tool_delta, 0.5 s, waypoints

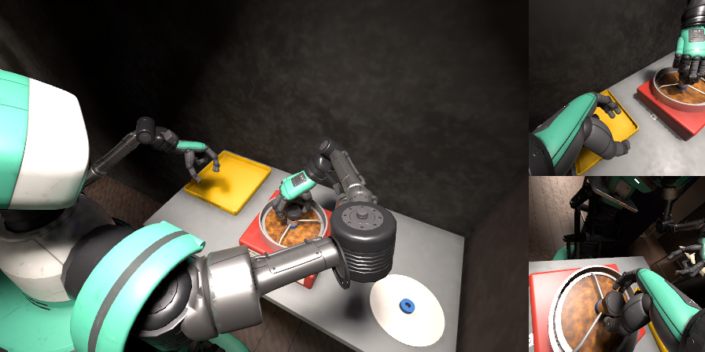R 70 647 523, 1 100 0, -98 1 -19, 55, tips 15 12 124, 24 81 125, 7 81 125, -10 41 64, -22 40 57. L -199 598 647, 29 91 -29, -70 -1 -72, 52, tips 15 -13 124, 24 -80 125, 6 -80 125, -10 -40 66, -22 -39 60. Base. Camera 804, -2 69 72, 100 2 0

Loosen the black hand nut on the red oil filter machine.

R501501500500500621499t500501500i500500500m500500500r500500501l500500503 L500500500500500500501t500500500i500501500m500500500r499500500l500500500 B500500500
